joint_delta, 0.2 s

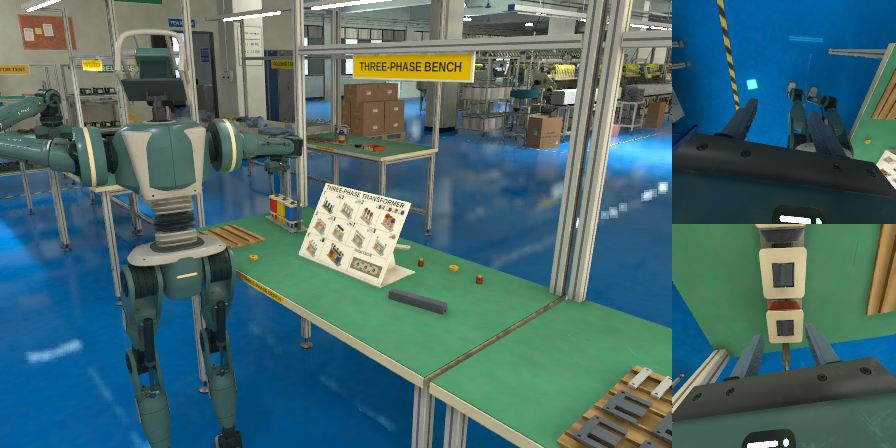R joints 64 72 -65 65 -97 87 -21, 448 -584 965, 0 0 -100, -22 98 0, 58. L joints 125 71 -95 125 -64 107 -124, 318 289 1187, 0 0 -100, 0 -100 0, 71. Torso joints 459. Base. Camera -1655 348 1506, 82 -48 -30, -51 -86 0

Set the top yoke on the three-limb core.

R514515505515503526406487 B500500500
